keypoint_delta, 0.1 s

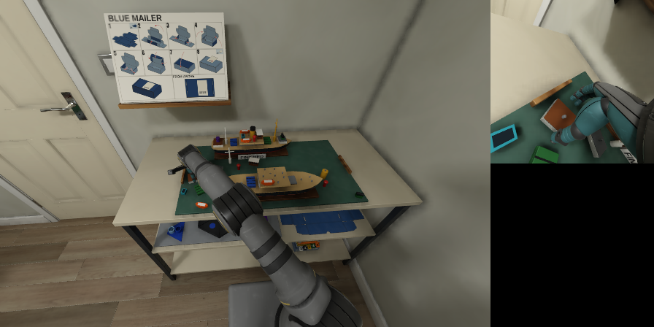R -230 601 569, 0 100 0, -30 0 95, 66, tips 13 0 105, 18 79 106, 3 78 105. Base. Head -5 44. Camera 645, 0 69 72, 100 0 0

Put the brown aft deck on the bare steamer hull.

R501514500498501508502500494t500504500i500496500m500495500 B500500500 E500500
